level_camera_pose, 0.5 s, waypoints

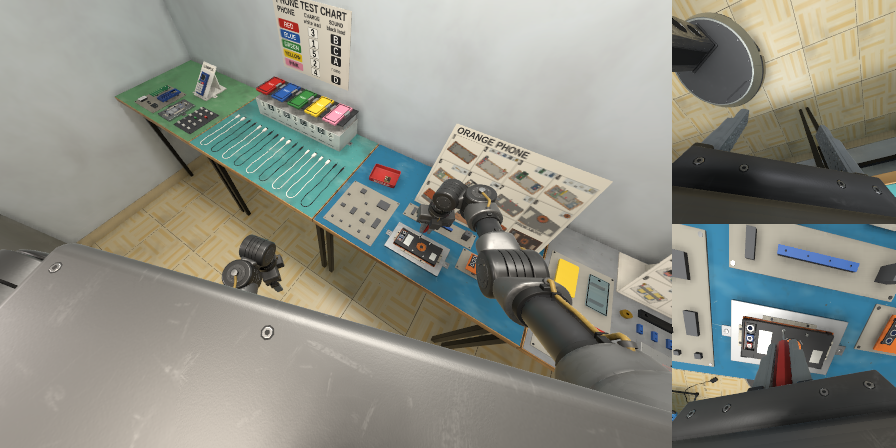R 333 744 419, 0 100 0, 98 0 -19, 16. L -211 777 257, 0 100 0, -38 0 93, 94. Base. Camera 841, 0 86 51, 100 0 0
R583686355500600500598500481016 L447694314500600500462500593094 B500500500

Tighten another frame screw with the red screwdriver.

R583687355500600500599500490000
